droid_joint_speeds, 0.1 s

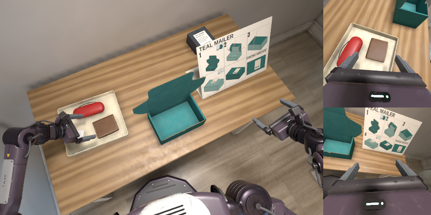R joints 102 138 -63 139 -70 18 -104, 323 -452 302, 75 2 -67, 30 -91 30, 110. L joints 40 67 -34 97 -74 17 -136, 507 263 116, 21 -63 -74, -93 -35 4, 110. Torso joints 675. Base. Camera 155 8 1025, 36 -10 -93, -25 -97 0

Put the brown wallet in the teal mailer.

[0.00, 0.01, -0.01, 0.00, 0.01, -0.01, -0.01, 0.00, 0.63, -0.29, -0.78, -0.32, -0.17, -0.15, -0.51, 0.00, 0.003, 0.000, 0.000, 0.00]
